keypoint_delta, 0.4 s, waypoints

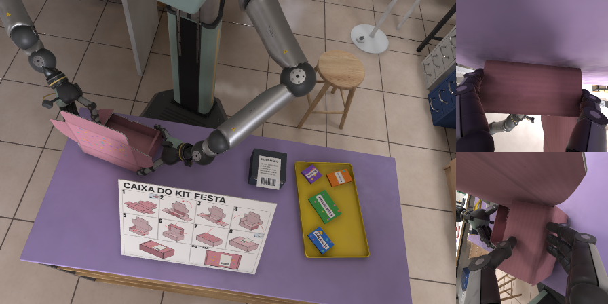R -370 982 573, 54 62 -57, -78 62 -6, 49, tips 0 -35 145, 23 32 147, 0 32 147, -23 33 147. L -169 1037 506, -80 55 26, -31 0 -95, 126, tips 0 86 138, 23 -80 143, 0 -84 140, -23 -88 137. Base. Camera 1899, 9 89 44, 99 -10 0

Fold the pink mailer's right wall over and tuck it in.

R519503506482518491465510499t500499500i500499500m500500500r500498500 L500503500501499500501499500t500478509i500515506m500513506r500505502 B500500500
